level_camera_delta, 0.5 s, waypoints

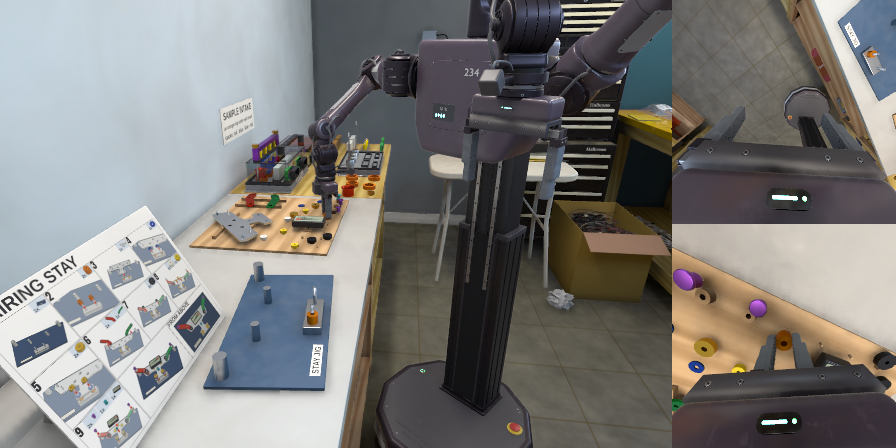R -41 549 1411, 0 100 0, 34 0 -94, 23. L 245 193 616, 0 100 0, -67 0 74, 110. Base. Camera 1441, -1 39 92, 100 2 0

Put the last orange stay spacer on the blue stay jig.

R467451451500500500477 L501500500500500500500 B500500500
